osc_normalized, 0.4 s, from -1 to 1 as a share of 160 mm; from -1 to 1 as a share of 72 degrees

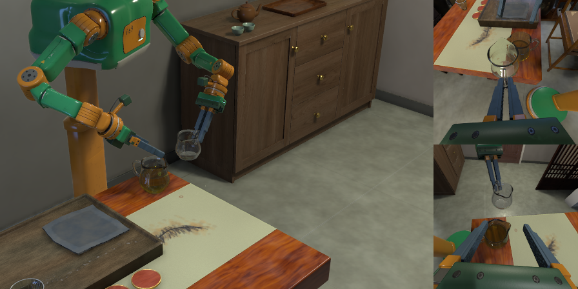R 329 -267 153, 42 64 -64, 85 -52 4, 80. L 389 -93 116, -6 -68 -73, -100 10 -1, 8. Camera 1129 -1631 1002, -36 81 -47, 91 41 1

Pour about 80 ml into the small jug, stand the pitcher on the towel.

[-0.218, 0.034, -0.074, 0.018, -0.008, -0.232, -1.00, -0.002, 0.001, 0.001, 0.000, 0.000, 0.000, 1.00]
